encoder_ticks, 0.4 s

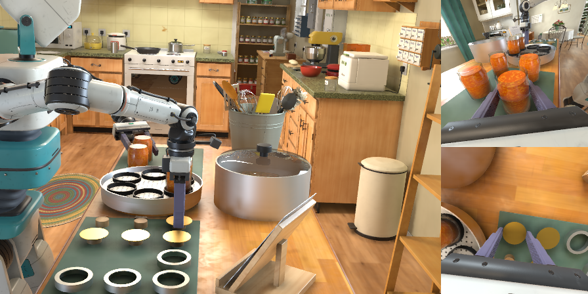R joints 112 43 -123 92 106 -73 44, 501 -265 38, 0 0 -100, -4 -100 0, 65. L joints 86 99 -119 110 -11 46 -114, 377 290 47, 41 -84 -34, -90 -44 1, 71. Torso joints 387. Camera 496 -1515 561, 8 96 -26, 100 -7 5
3323,2541,649,3096,3254,1220,2546,65,3031,3175,690,3297,1929,2572,754,71,387

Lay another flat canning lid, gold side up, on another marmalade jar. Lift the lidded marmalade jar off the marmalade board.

3358,2544,670,3100,3274,1175,2479,55,3036,3209,785,3330,1857,2616,875,61,387
